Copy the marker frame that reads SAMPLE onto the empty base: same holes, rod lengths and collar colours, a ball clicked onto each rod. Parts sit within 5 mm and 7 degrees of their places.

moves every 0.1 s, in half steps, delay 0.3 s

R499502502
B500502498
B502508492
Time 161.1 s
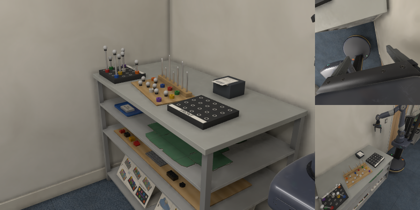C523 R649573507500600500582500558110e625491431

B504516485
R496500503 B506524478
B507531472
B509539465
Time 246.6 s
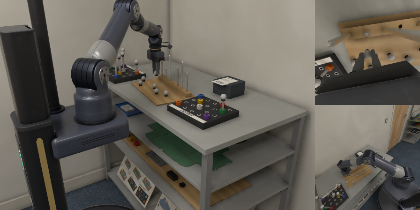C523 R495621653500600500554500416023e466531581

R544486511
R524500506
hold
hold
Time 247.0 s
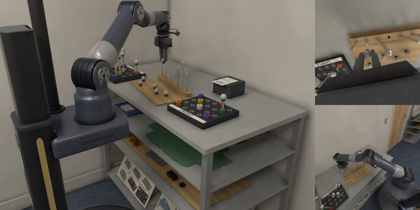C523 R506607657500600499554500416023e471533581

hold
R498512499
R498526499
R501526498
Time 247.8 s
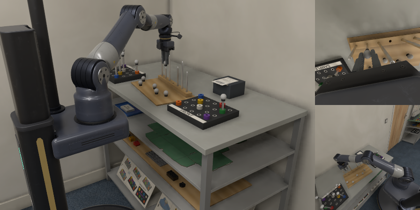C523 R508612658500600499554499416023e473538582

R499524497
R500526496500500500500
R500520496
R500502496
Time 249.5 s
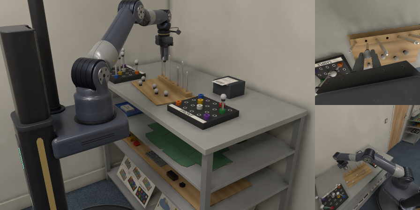C523 R506604654500600500554500416023e470530579

R507490386
R517490387
R527490390
R532490390
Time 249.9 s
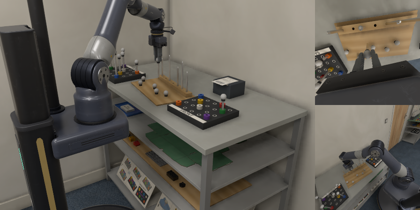C523 R498602635501600500554500416023e464511564

R535492392
R536492395
R537490393
R536490395
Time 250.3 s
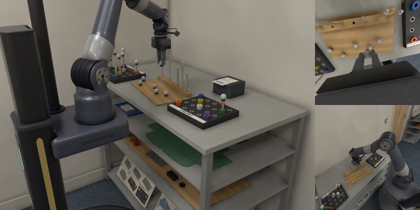C523 R503600611500600500554500416023e463501548

R536492395
R536496395
R537502393
R535512401
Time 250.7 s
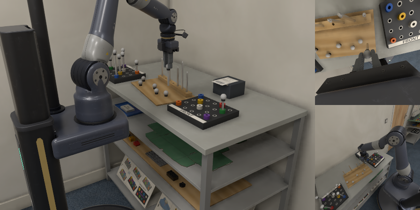C523 R511598589500600500554500416023e462496535

R525524425
R515532454
R506522479
R503508495
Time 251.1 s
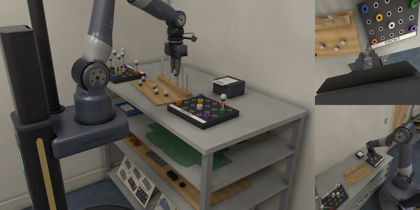C523 R519599566500600500554500416023e461493526

R500500500
hold
hold
hold
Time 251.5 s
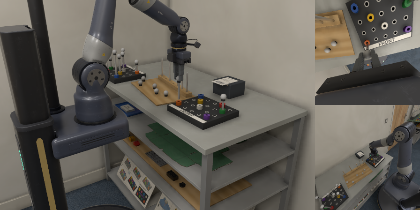C523 R521604560500600500554500416023e463494525

R500500500
hold
R500500500
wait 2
R498506499502500501500
R497512496504500500500
R497516496
R498514499
R498518499
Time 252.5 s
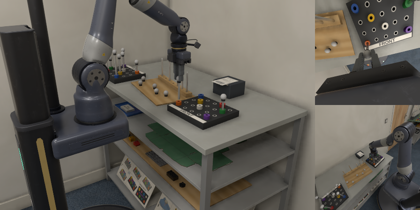C523 R521604561500600500554500416023e464494526

R499520497
R501522498
R500522500
R500522500
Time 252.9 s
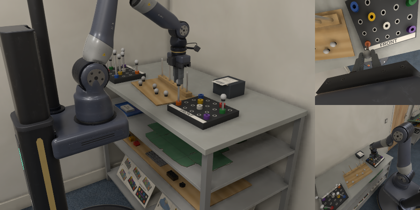C523 R521608561500600502554501416023e465495526

R498522499
R498520499
R498516499
hold
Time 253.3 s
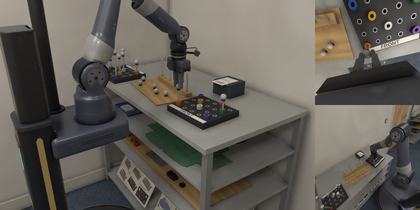C523 R521613560500600501554501416023e468496528

hold
hold
R499500497500500500512
hold
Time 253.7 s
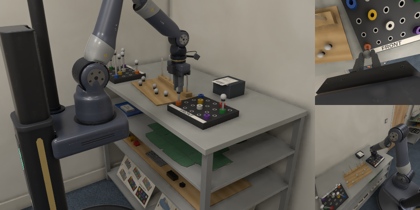C523 R521616561501600501554501416023e470497529

hold
R500500500
hold
hold
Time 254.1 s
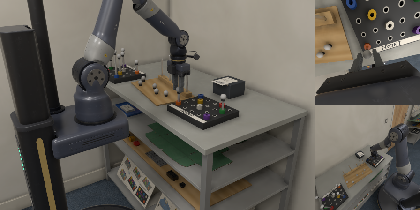C523 R521617560501600501554501416035e470497529

hold
R498474499
R498452504
R491444527
R481454555
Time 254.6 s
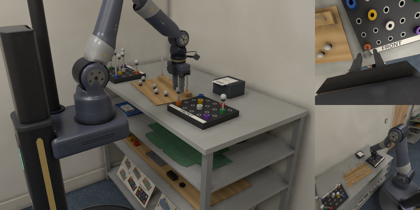C523 R521616560500600501554501416035e470497529

R471486579
R466522593499500502500
R467544595
R469552592500500500500
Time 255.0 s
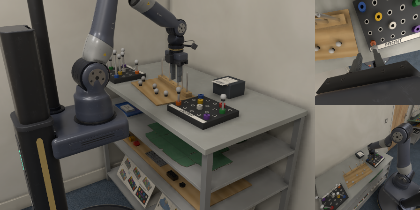C523 R518606569501600501554501416035e464495528

R469558587500500500500
R472564580
R480562557
R489552530
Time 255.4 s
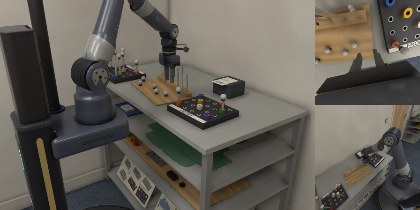C523 R511615589500600500554500416035e467500541

R496530512
hold
hold
R499498497500500500500
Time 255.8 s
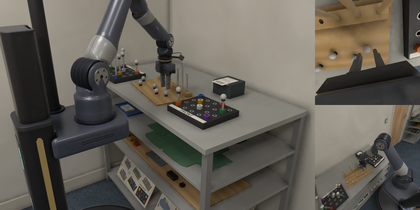C523 R507628600500600500554500416035e471507553

hold
R499502497
R501514498
R503526499
R503530499
R501528498
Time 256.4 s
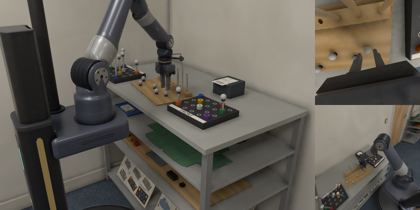C523 R507628600500600500554500416035e472508554

R499518497
hold
R499498497
R499498497500500500478
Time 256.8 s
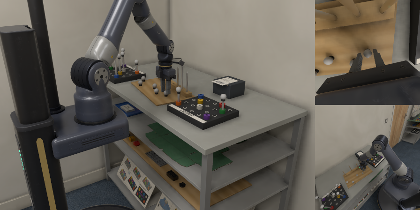C523 R508635601500600500554500416035e474511557

hold
hold
hold
hold
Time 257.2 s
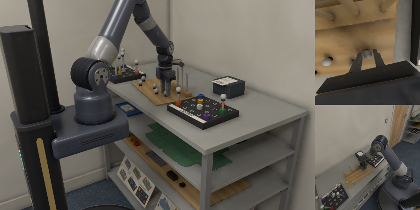C523 R507635600500600500554500416032e474512558

hold
R503470499
R508440497
R521416498
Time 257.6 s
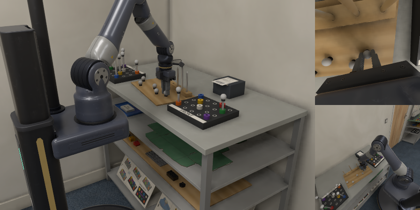C523 R507636600500600500554500416023e475512558

R539404498
R557402498
R566410498
R573416497
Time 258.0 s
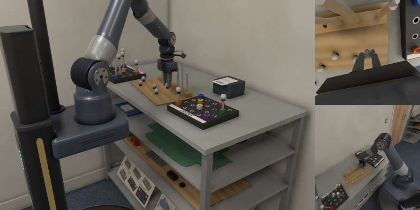C523 R511622601500600500554500416023e472507553

R575424498
R562450498
R544476498
R523492498
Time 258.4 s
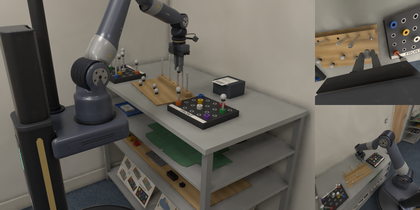C523 R526602600500600500554500416023e473505547

R507498499
hold
hold
hold
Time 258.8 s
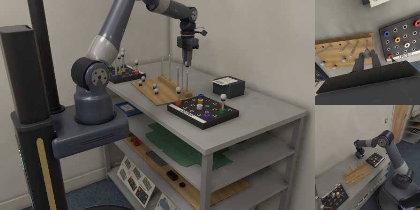C523 R534598600500600500554500416023e477507547

R499514497
R499528497
R499528497
R498518499
R498516499
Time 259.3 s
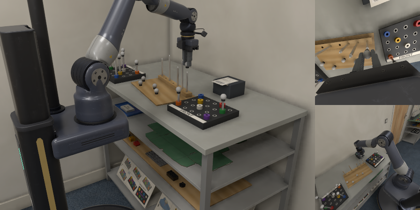C523 R534600600500600500554500416023e477507547

R499520497
R499524497
R499526497
R497528496
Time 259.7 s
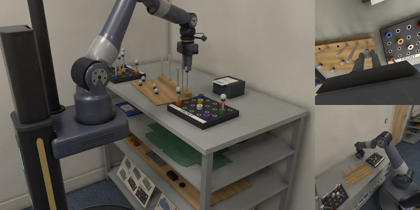C523 R534605601500600500554500416023e479508548

R497522496
R497500496
R497478496
R499454497
